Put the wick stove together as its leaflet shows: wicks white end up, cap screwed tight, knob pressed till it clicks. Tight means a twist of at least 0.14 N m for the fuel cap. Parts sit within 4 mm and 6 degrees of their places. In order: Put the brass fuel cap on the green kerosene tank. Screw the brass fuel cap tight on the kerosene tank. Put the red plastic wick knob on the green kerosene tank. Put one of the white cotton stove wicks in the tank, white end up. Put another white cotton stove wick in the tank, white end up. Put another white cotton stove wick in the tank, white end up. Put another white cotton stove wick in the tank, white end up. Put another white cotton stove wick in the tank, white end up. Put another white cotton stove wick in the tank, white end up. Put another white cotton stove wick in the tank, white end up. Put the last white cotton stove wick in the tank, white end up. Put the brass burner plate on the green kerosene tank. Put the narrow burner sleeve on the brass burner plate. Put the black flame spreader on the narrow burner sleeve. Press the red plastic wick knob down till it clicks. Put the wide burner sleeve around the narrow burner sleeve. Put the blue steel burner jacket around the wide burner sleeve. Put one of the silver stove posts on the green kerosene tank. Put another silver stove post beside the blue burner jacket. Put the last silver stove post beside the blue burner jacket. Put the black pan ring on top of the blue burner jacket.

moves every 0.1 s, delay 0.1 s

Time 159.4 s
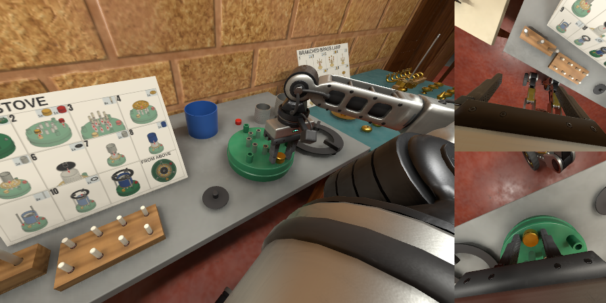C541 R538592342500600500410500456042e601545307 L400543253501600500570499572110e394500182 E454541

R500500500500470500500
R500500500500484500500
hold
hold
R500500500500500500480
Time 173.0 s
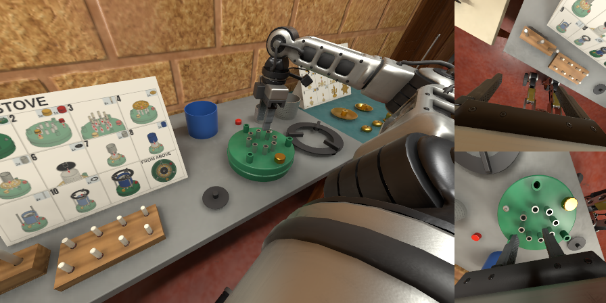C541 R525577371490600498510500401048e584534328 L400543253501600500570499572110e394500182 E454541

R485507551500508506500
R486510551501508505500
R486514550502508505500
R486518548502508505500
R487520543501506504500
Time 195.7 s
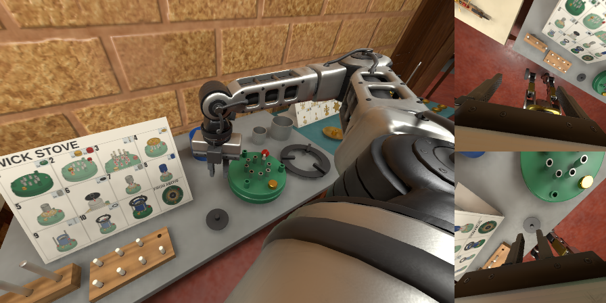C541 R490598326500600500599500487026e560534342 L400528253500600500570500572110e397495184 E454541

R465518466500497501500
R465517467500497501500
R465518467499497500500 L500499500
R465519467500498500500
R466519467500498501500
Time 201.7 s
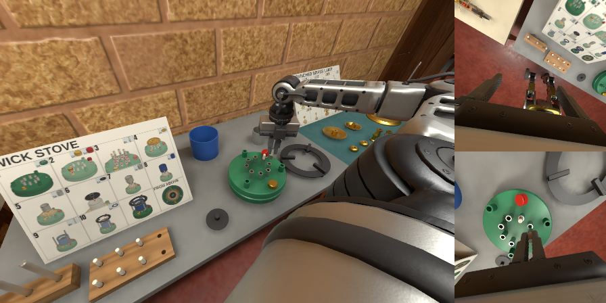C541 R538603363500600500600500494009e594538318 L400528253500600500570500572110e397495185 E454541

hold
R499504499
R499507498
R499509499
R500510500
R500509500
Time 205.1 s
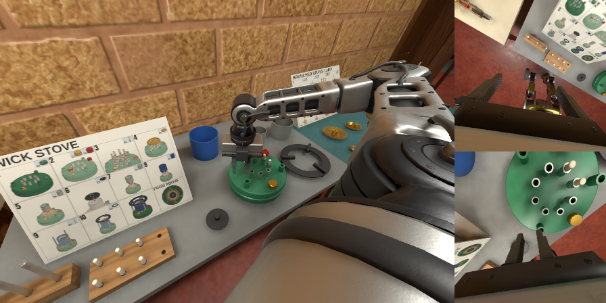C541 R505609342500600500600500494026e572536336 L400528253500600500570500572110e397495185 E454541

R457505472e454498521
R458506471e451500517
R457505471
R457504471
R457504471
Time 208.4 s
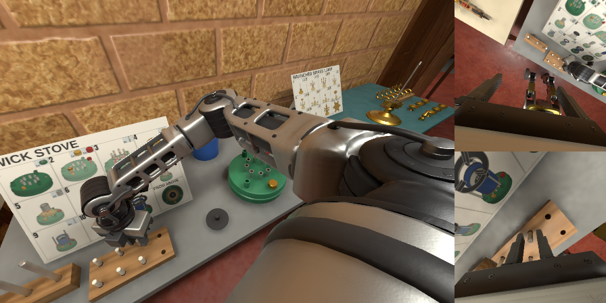C541 R439630299500600500600500494026e497549333 L400528253500600500570500572110e397495185 E454541

hold
hold
hold
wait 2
R500488500
R502475502
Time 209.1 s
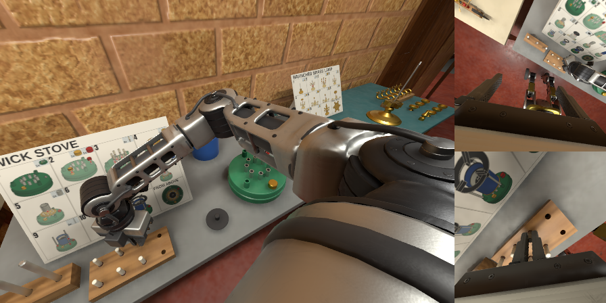C541 R439629298500600500600500494009e497549333 L400528253500600500570500572110e397495185 E454541

R511471510
R522474518
R530479526e535483518
R535486531e541486517
R538490532e546490515
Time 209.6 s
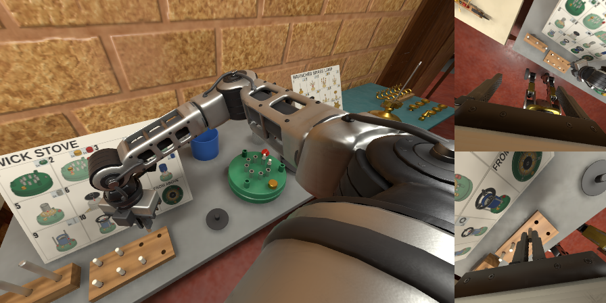C541 R447616306499600501600501494009e508541340 L400528253500600500570500572110e397495185 E454541

R538491532e548491512
R538492532e547491508
R538492532
R539491532
R539491532
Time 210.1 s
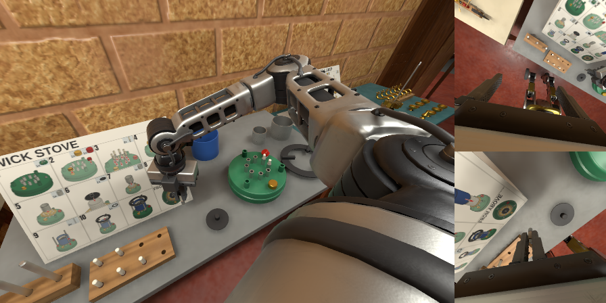C541 R471610326499600500600501494009e541535345 L400528253500600500570500572110e397495185 E454541

R539492532
R539492531
R539492531
R538492532
R539492532
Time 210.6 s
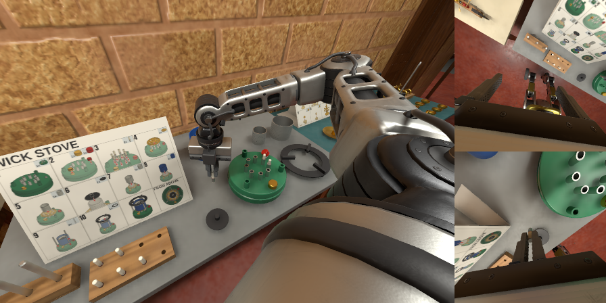C541 R490606342499600500600501494009e561535341 L400528253500600500570500572110e397495185 E454541

R539493532
R539493532
R539494532
R538495532
R537497530
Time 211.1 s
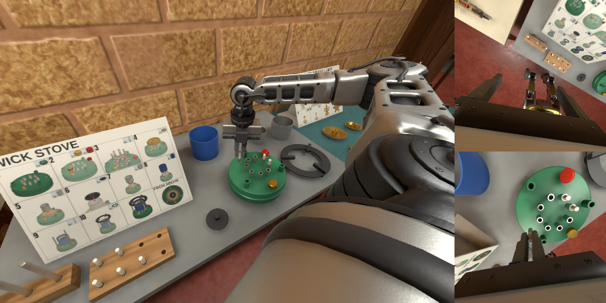C541 R512602360499600500600501494009e578536333 L400528253500600500570500572110e397495185 E454541

R529501524
R520504516
R510504509
R504502503
hold
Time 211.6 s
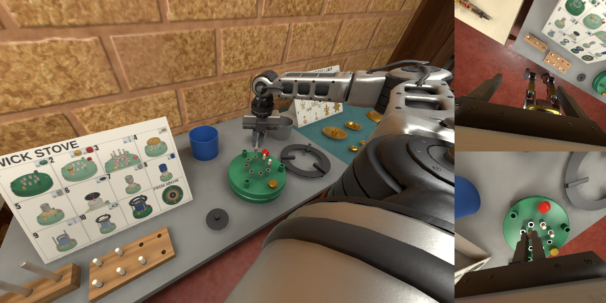C541 R526603371500600500600500494009e584536329 L400528253500600500570500572110e397495185 E454541

R500500500
hold
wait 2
R500504500
R500508500
R500509501
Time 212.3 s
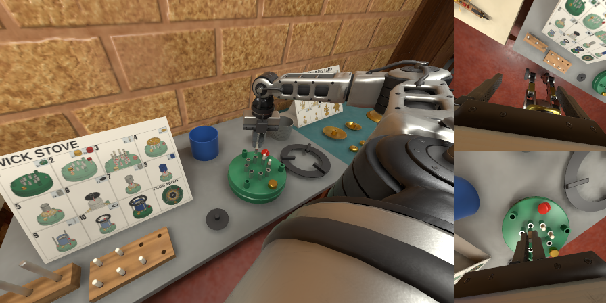C541 R526604371500600500600500494009e583536329 L400528253500600500570500572110e397495185 E454541

R500509501
R500509500
R500508500
R500507500
R500506500
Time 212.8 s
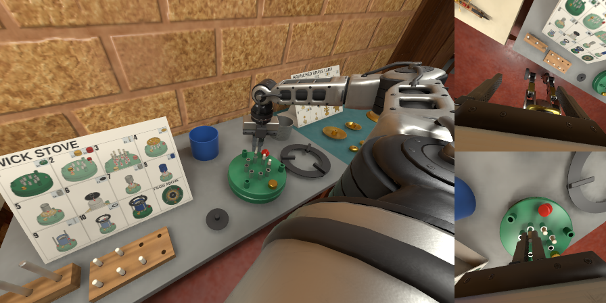C541 R526609372500600500600500494009e583537329 L400528253500600500570500572110e397495185 E454541

R500504500
hold
hold
hold
R500506500
R500512500
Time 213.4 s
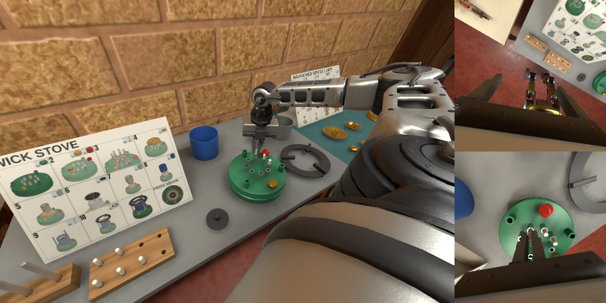C541 R526610372500600501600500494009e582537330 L400528253500600500570500572110e397495185 E454541

R500513500
R500510500
R500505500
R500502500500500500510
hold
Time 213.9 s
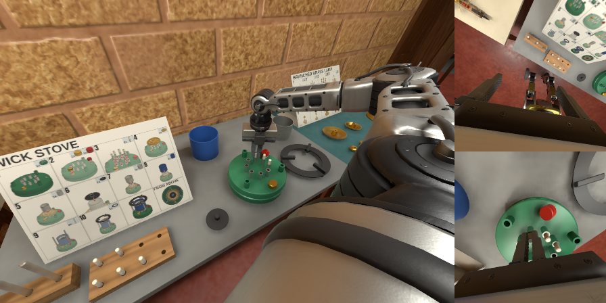C541 R526615371500600500600500494009e581537330 L400528253500600500570500572110e397495185 E454541

hold
hold
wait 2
R500487500
R498475498
R489475488
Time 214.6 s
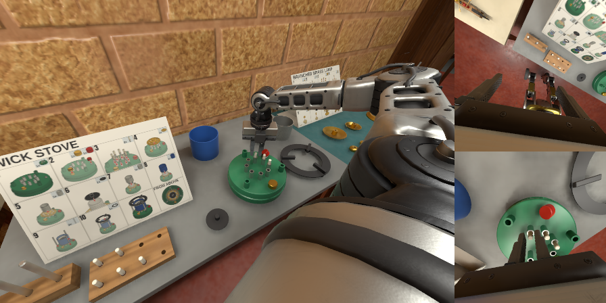C541 R526610371500600501600500494019e582537330 L400528253500600500570500572110e397495185 E454541

R478482477
R470491470
R466500465499500500507e486497510 Le500500500
R465505462e481496513
R464505463
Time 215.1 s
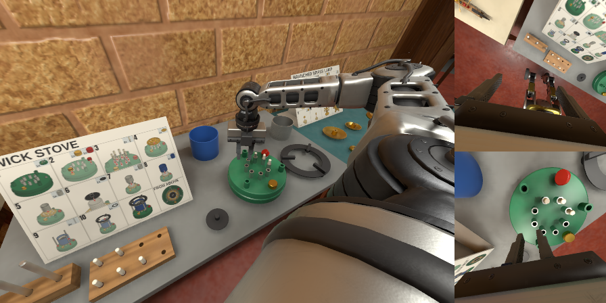C541 R510606354500600500600500494026e577536333 L400528253500600500570500572110e397495185 E454541

R465507463
R464507463
R464506463
R464506463e460499516
R464506463500500500500e456499513
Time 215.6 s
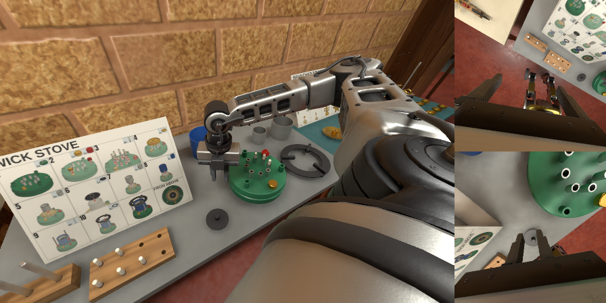C541 R492610336500600500600500494026e564536340 L400528253500600500570500572110e397495185 E454541

R465505463e454501511
R465505463e453502507
R464505463
R464505464
R464505464
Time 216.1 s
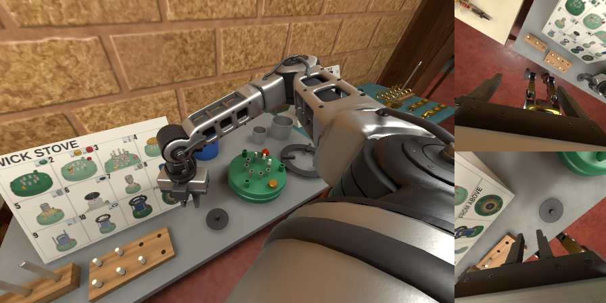C541 R472612315500600500600500494026e537536345 L400528253500600500570500572110e397495185 E454541

R464505464
R464505464e449507487
R464506464e450506483
R466507465e455507481
R473508473
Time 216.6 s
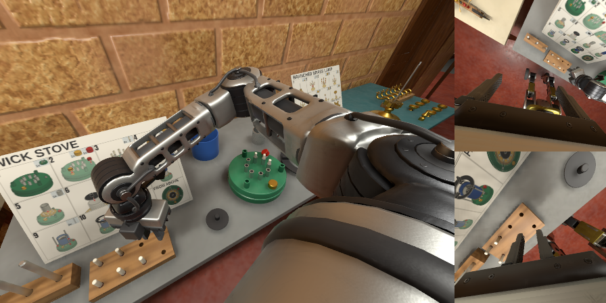C541 R452615295500600500600500494026e508541340 L400528253500600500570500572110e397495185 E454541

R482508482
R491505491
R497502497
R499501499
hold
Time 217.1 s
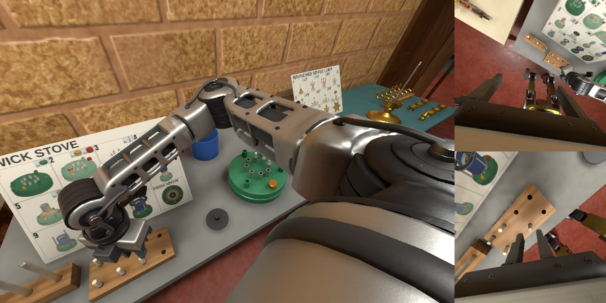C541 R445618287500600500600500494026e497544334 L400528253500600500570500572110e397495185 E454541

hold
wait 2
R500505501
R500511501
R500515500
R499516500
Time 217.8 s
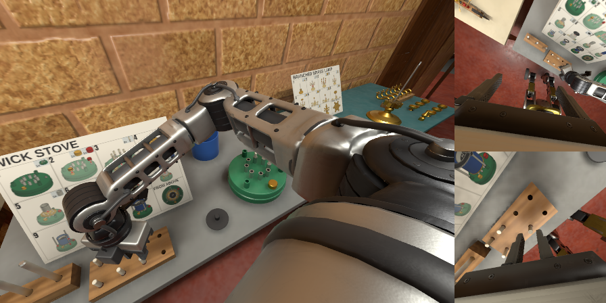C541 R445622288500600500600500494026e497546333 L400528253500600500570500572110e397495185 E454541

R500517500
R500516500
R500511500
R500506500
hold
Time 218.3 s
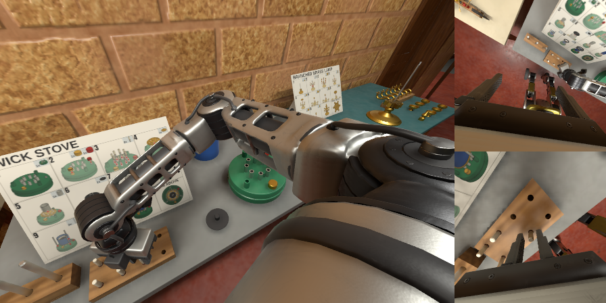C541 R445629288500600500600500494026e497550332 L400528253500600500570500572110e397495185 E454541

hold
R500500500500500500474
hold
hold
hold
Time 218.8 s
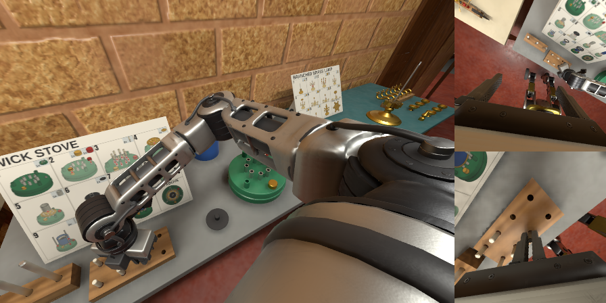C541 R445630288500600500600500494009e496550332 L400528253500600500570500572110e397495185 E454541

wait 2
R500487500
R502474502
R511470508
R522472516
R531477523e536481520
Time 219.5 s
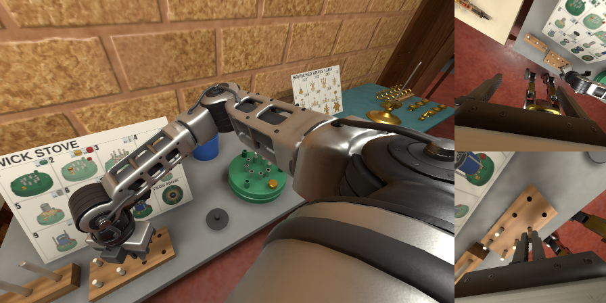C541 R447621289500600500600500494009e499545335 L400528253500600500570500572110e397495185 E454541

R537483527e541483518
R539488528
R540490529
R540490530
R540490530
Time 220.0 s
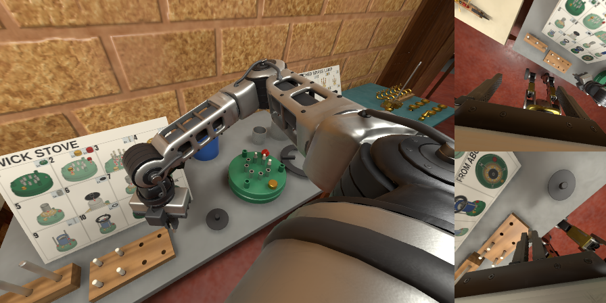C541 R469611305499600500600501494009e530537345 L400528253500600500570500572110e397495184 E454541

R540491530
R540491530
R540491529e556493489
R540492529
R540493530
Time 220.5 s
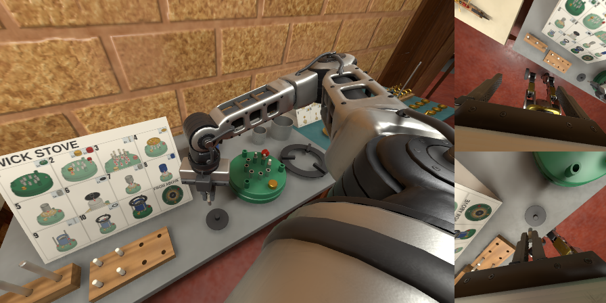C541 R489606321500600500600500494009e556534343 L400528253500600500570500572110e397495184 E454541

R540494530
R540494530
R541494530
R541495530500499500500
R541496530
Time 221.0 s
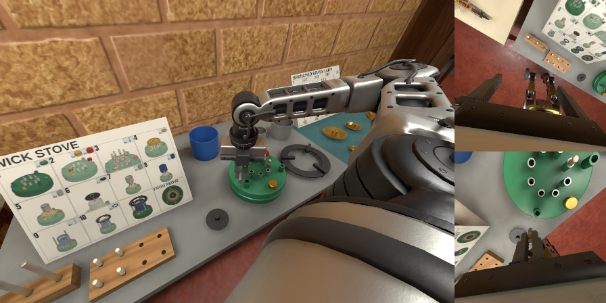C541 R512603337500600500600500494009e583536329 L400528253500600500570500572110e397495184 E454541

R540498530e524506475
R538500528e518508479
R530502522
R521504515
R511504508
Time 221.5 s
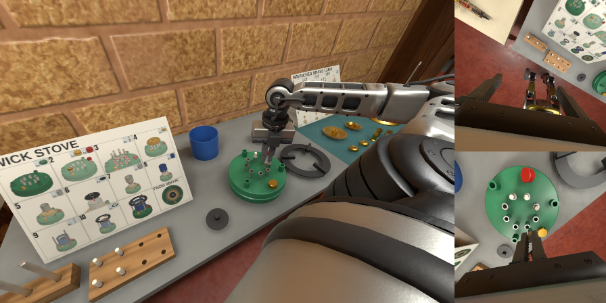C541 R533602353500600500600500495009e595539316 L400528253500600500570500572110e397495185 E454541

R504502503
hold
R500500500
hold
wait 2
R500504500
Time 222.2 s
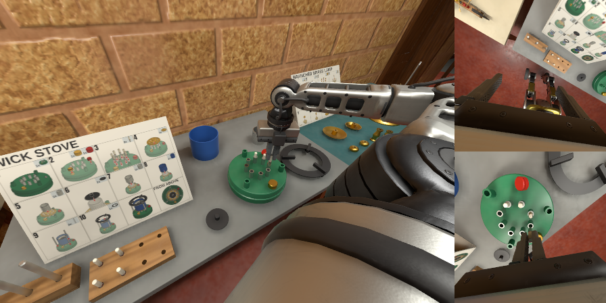C541 R535602355500600500600500495009e596539316 L400528253500600500570500572110e397495185 E454541

R500508500
R500510500
R500510500
R501508500
R501507500
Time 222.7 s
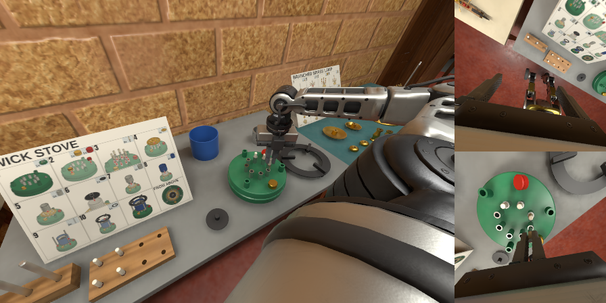C541 R535607355500600500600500495009e595539316 L400528253500600500570500572110e397495185 E454541

R500507500
R500507500
R500504500
hold
hold
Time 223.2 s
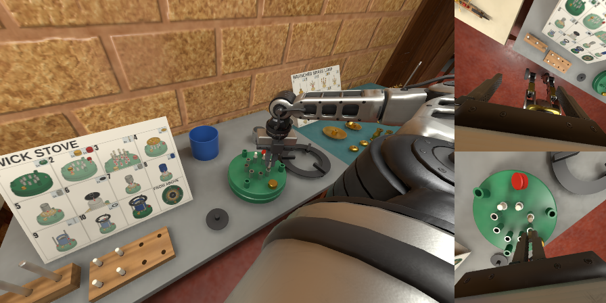C541 R536610355500600500600500495009e595538317 L400528253500600500570500572110e397495185 E454541

R500506500
R500513500
R500513501
R500509500
R500505500
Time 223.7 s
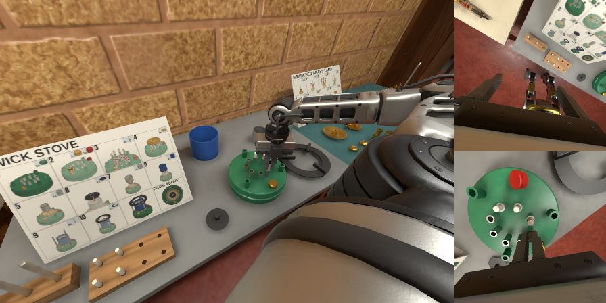C541 R536615355500600500600500495009e594538318 L400528253500600500570500572110e397495185 E454541

R500503500500500500510
hold
hold
hold
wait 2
R500486500
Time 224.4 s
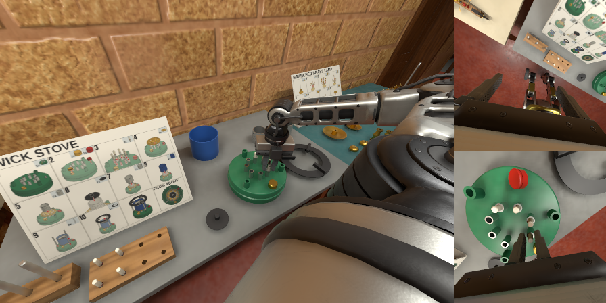C541 R536616355500600500600500495019e594538318 L400528253500600500570500572110e397495185 E454541

R497474498
R483475490
R468483483
R458493478
R454501474500500500507
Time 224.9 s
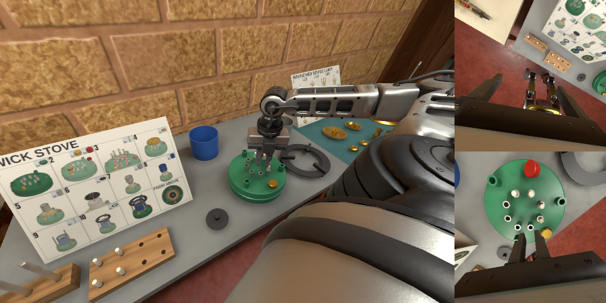C541 R526605349500600500600500495019e592538320 L400528253500600500570500572110e397495185 E454541

R453505473
R453507473e461495531
R453507473e454493530 Le500498499
R453506473
R454506473
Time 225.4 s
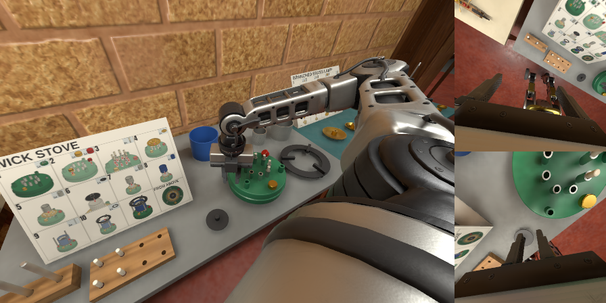C541 R500609334500600500600500495026e572536336 L400528253500600500570500572110e397495184 E454541

R454506473
R453506473e442501514
R453505473e441501508
R454505473500501500500e441502503
R453504472e442504497
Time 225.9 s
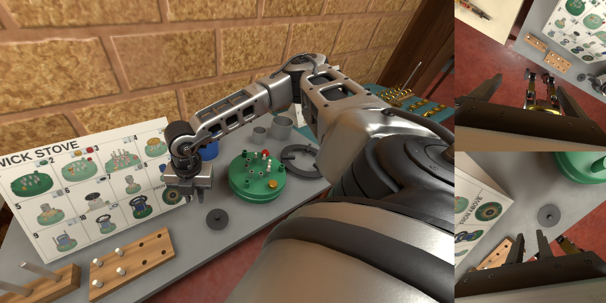C541 R474612319500600500600500495026e541535345 L400528253500600500570500572110e397494184 E454541

R453504472e444504493
R453504473
R453504474
R453504474
R453504474
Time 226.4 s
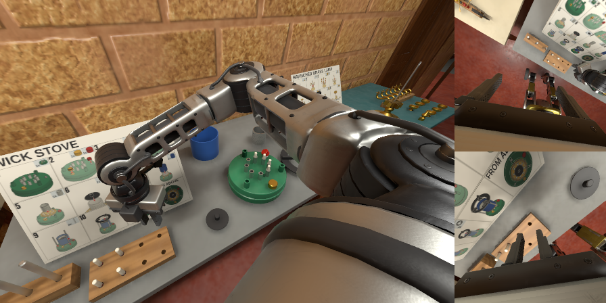C541 R445614302501600500600499494026e504539338 L400528253500600500570500572110e397494184 E454541

R455505474
R464507480
R476509487
R487506494
R495503498
